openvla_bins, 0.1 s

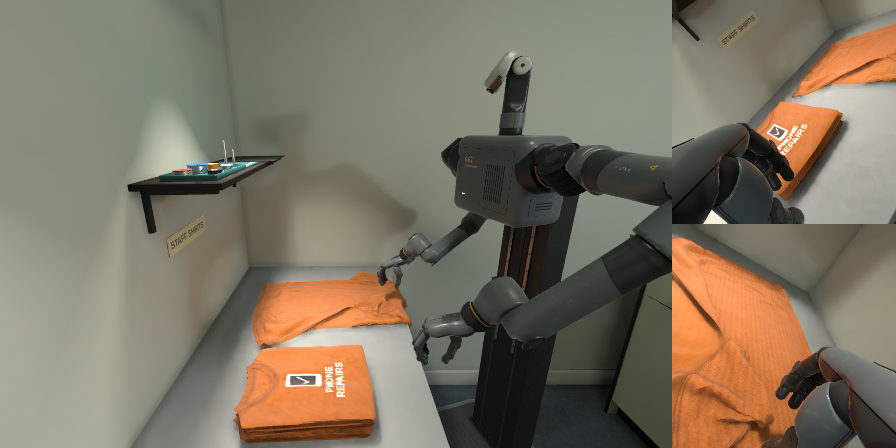R 225 250 1312, 0 96 29, -84 -15 52, 44, tips 17 17 123, 26 77 125, 6 77 125, -15 77 121. L 237 310 743, -6 94 33, 93 17 -31, 28, tips 17 -24 124, 26 -69 125, 6 -69 125, -15 -69 121. Base. Camera 722, -2 -96 -29

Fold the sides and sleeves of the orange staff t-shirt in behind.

125 124 139 128 139 131 117 128 128 128 128 128 128 128 128 128 128 128 128 128 128 128 128 128 128 75 128 128 128 128 128 128 128 128 128 128 128 128 128 128 128
